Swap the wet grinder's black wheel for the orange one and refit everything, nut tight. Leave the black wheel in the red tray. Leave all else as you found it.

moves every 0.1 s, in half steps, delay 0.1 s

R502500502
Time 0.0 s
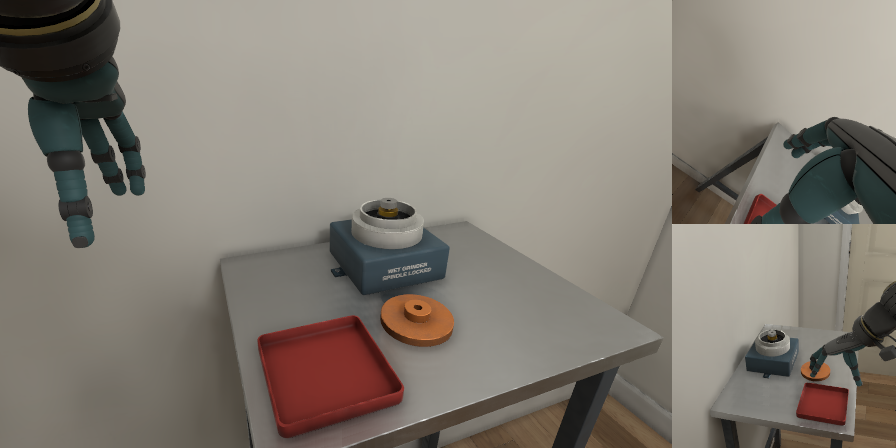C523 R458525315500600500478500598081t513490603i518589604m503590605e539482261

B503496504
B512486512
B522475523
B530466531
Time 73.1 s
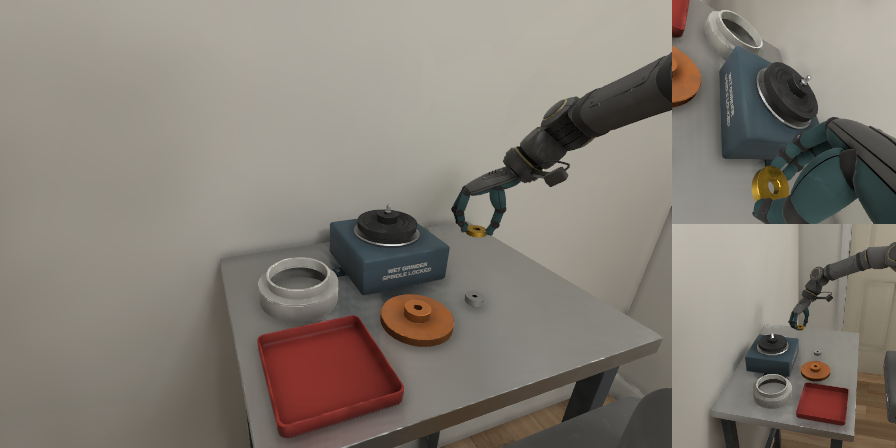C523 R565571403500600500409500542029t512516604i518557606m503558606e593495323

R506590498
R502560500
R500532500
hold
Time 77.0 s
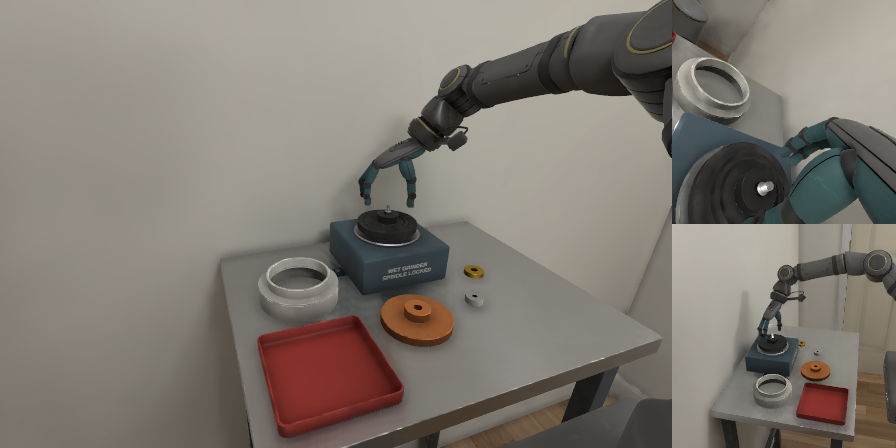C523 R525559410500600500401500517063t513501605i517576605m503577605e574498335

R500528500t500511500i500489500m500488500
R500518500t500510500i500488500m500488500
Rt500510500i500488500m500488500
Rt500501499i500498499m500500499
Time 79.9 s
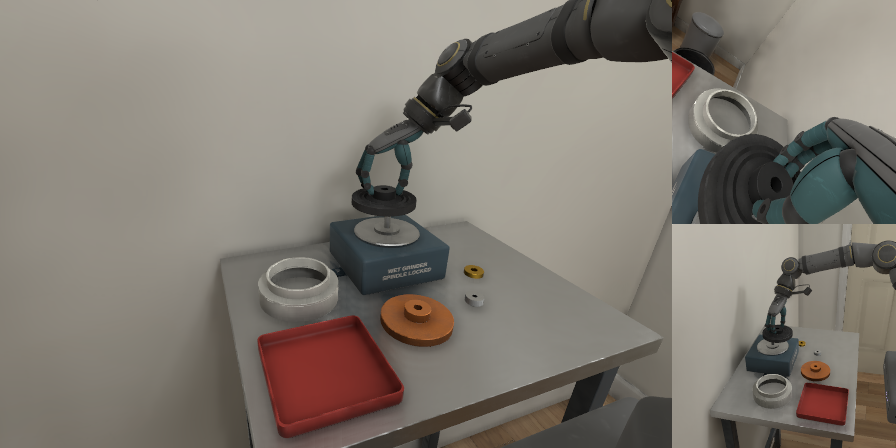C523 R520550398500600500400500507033t513515604i517560605m503560605e575489328

R455542380498470500500e512472466
R455548380498470500500
R455552382498470500500
R457552382498470500500
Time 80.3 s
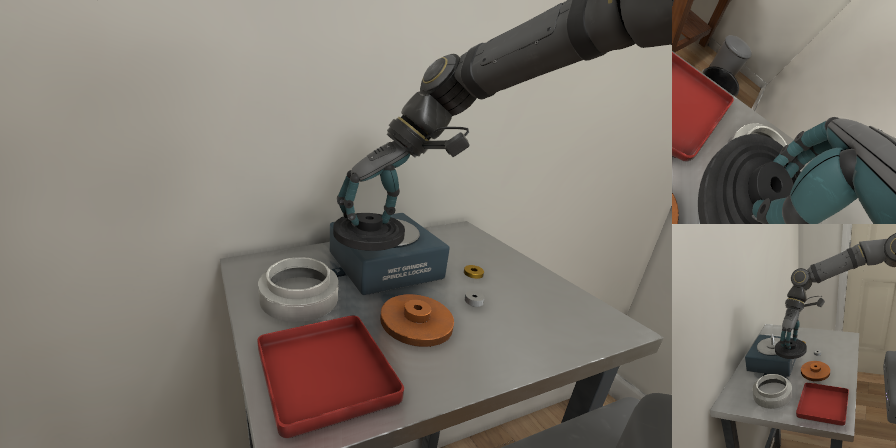C523 R514555381500600500400500492033t513515604i517560605m503560605e577484322

R457554382500470500500
R457554384500470500500
R457556384500470500500
R459556390498472500500
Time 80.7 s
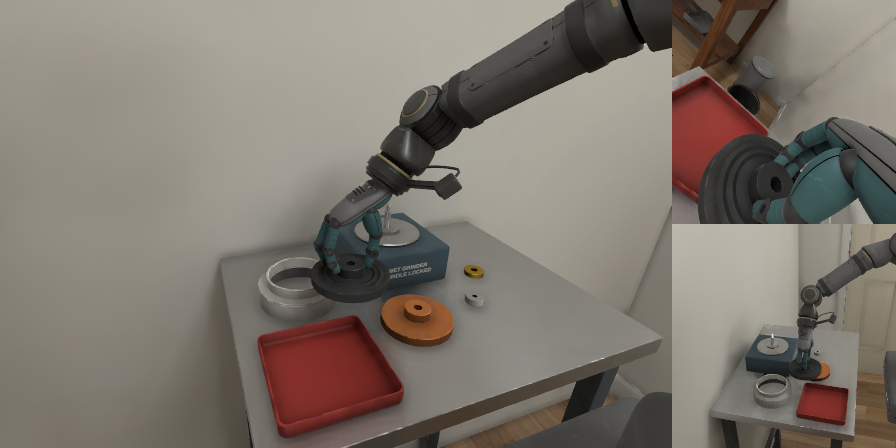C523 R505565360501600500403501474033t513515604i517560605m503560605e577482319

R465552404498474502500
R473544424498480502500
R482528450
R492514474500494500500
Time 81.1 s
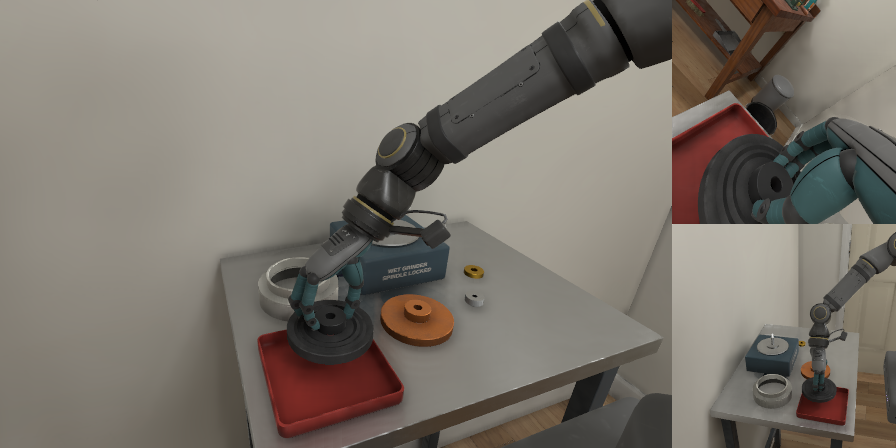C523 R499574344500600500408500460033t513515604i517560605m503560605e575483321

hold
hold
hold
R500520500
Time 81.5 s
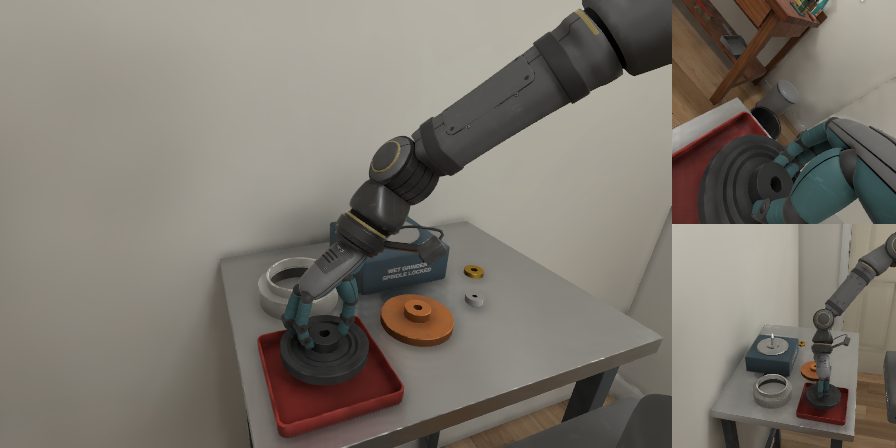C523 R498576341500600500409500458033t513515604i517560605m503560605e574483322

R500540500
R500546500
R500538502
R502522500
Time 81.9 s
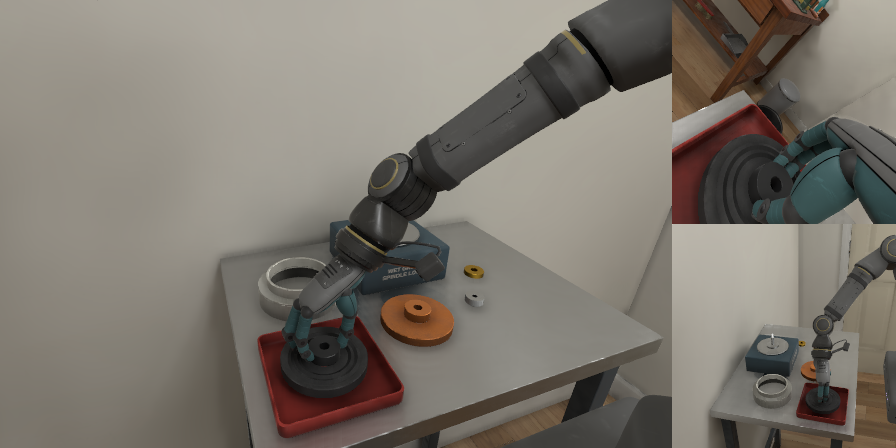C523 R498582341500600500409500458033t513515604i517560605m503560605e574486325

hold
R502502500
hold
hold
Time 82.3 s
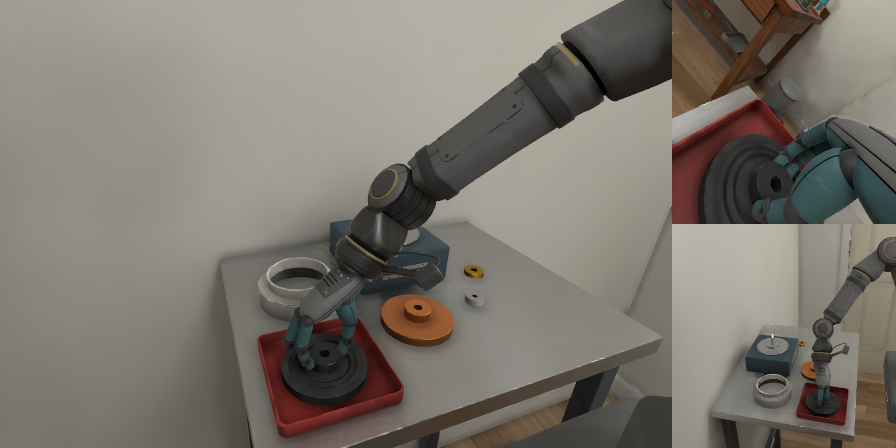C523 R498584341500600500409500458033t513515605i517560605m503560605e574487327

Rt501511499i500493499m500496499
R500498502500502500500t499500500i500499500m500499500
R500496502t500499500i500501500m500501500
R500490502t500499500i500502500m500502500
R502468502t500499500i500502500m500503500
R506448504t500498500i500503500m500503500
R522444514500506500500t500493500i500508500m500509500
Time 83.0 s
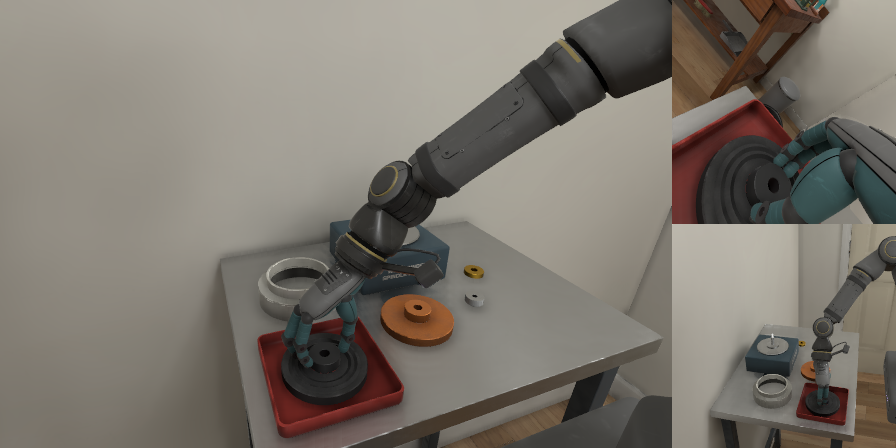C523 R498583341500600500409500458038t513512605i518562605m503562605e574487326

R540452528500512500500t500488500i500514500m500514500
R564470551500522500500t500485500i500517500m500517500
R585486567500530500500t500487500i500515500m500514500
R599496579500536500500
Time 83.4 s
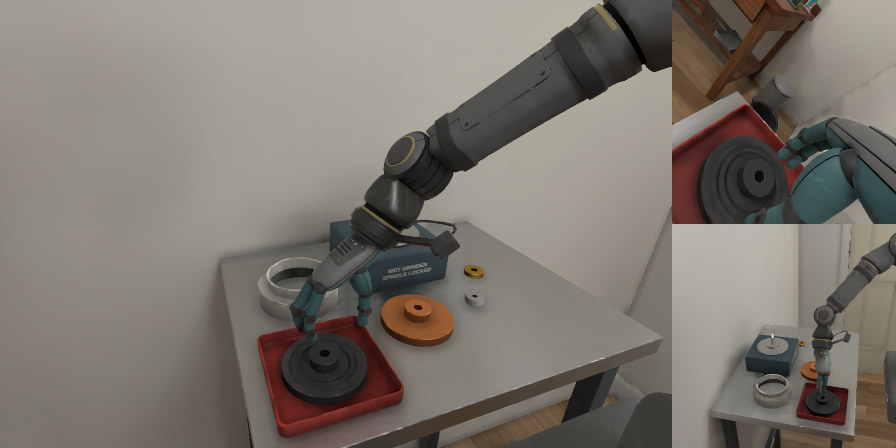C523 R503575344500600500407500464062t512501605i518576606m503576606e577482320

R607500583500538500500
R609504583500540500500
R605506579500538500500
R589512567500532500500
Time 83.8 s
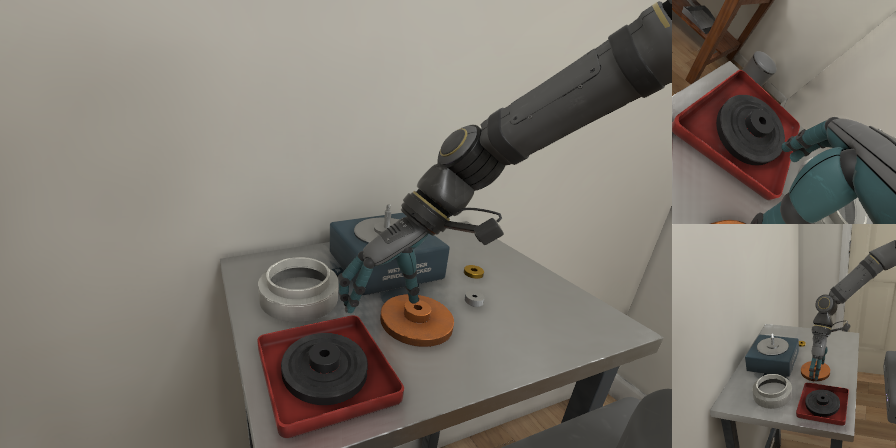C523 R519574357500600500401500483078t512494604i518585606m503584606e585482315

R568514551500524500500
R540512532
R520506516500508498500
hold
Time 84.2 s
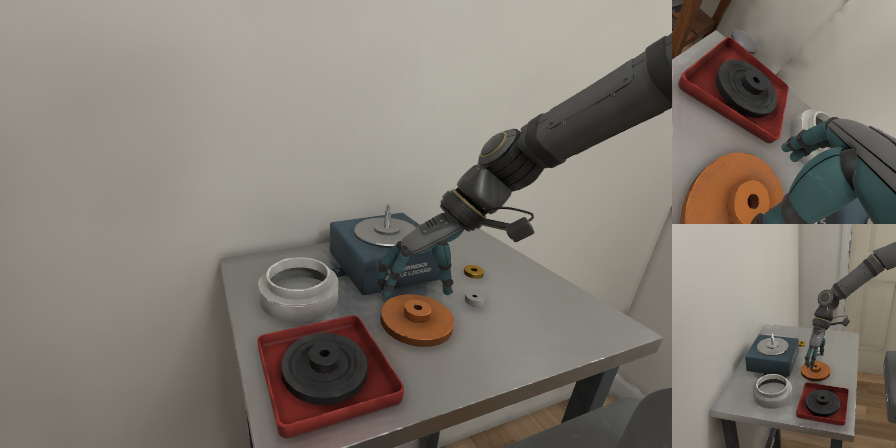C523 R531576365499600500400499497078t512494604i518585606m503584606e590484314

hold
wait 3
R498500502
hold
hold
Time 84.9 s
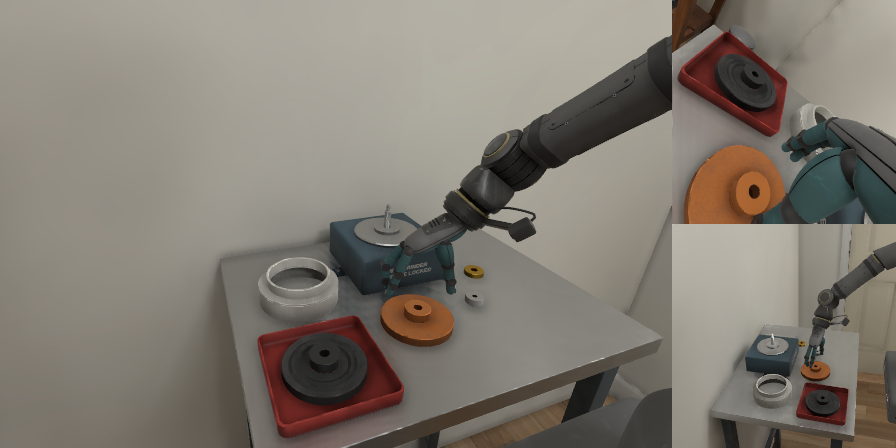C523 R533577367500600500400500500078t512494604i518585606m503584606e589484314

R498500500
hold
hold
R500514500t500506500i500497500m500495500
R500526498t500511500i500491500m500490500
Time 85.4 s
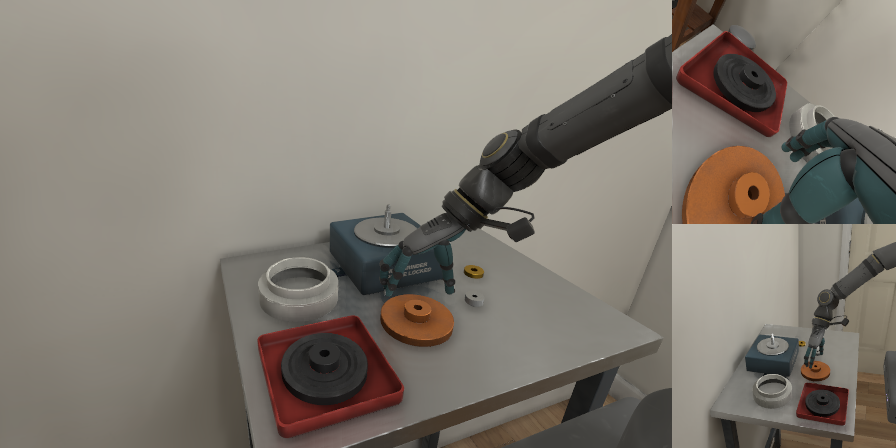C523 R532577367500600500400500500078t512494604i518585606m503584606e589484315

R500540498t500512500i500491500m500489500
R500542498t500510499i500491499m500489499
R500538500t500511500i500491500m500488500
R500528500t500512500i500490500m500488500
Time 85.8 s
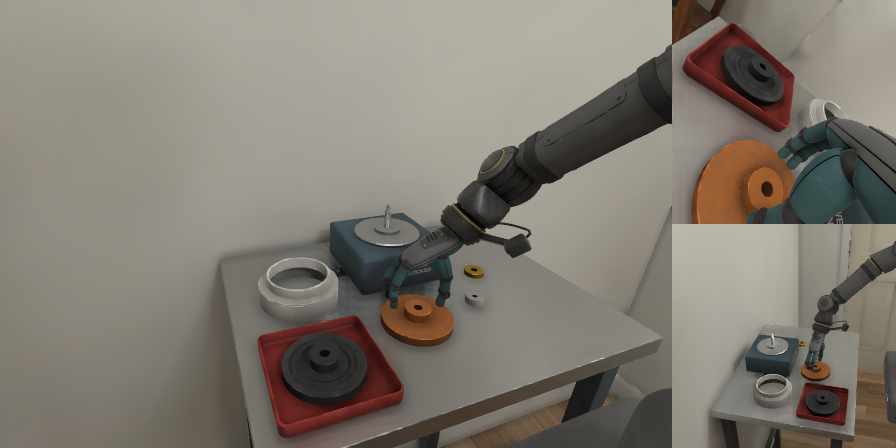C523 R532583366500600500400500500052t513507604i518573606m503571605e590487317

R500518500t500512500i500489500m500488500
Rt500503500i500489500m500488500
Rt500496500i500487500m501500500
Rt500504499i500498499m501498499
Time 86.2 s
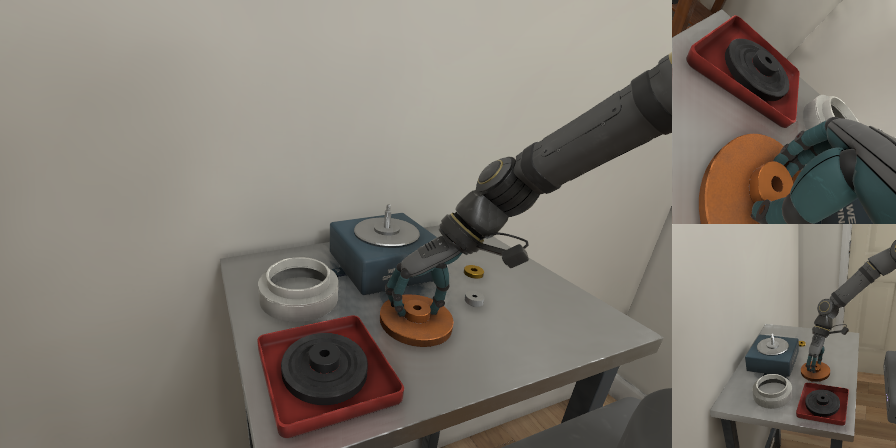C523 R532585366500600500400500500035t513514605i518562606m503561606e591489319

R500502502t501515497i500496498m501498498
Rt502523495i500494497m500494497
Rt501516497i500495498m500496498
Rt501515497i499492498m500493498
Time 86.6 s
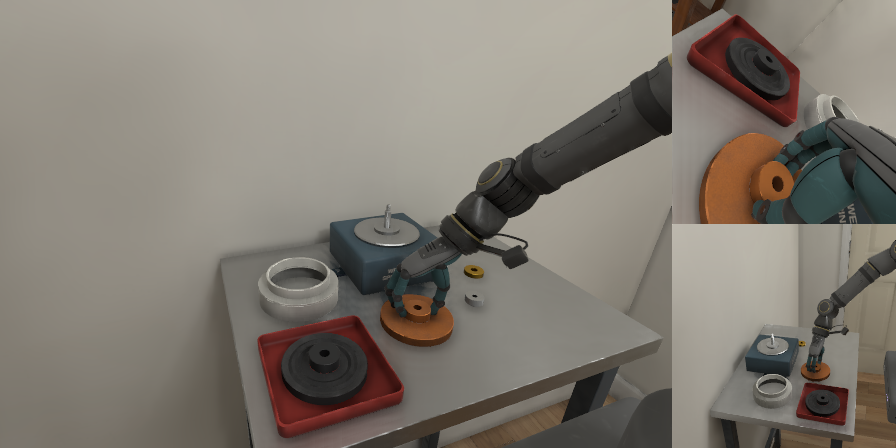C523 R532586366500600500400500500033t513515604i518561605m504561605e591489319

R498484504i499492499
R498458510500502500500
R498424520500504500500t501516497i500491498
R496396526t501518497i500490498m501492498
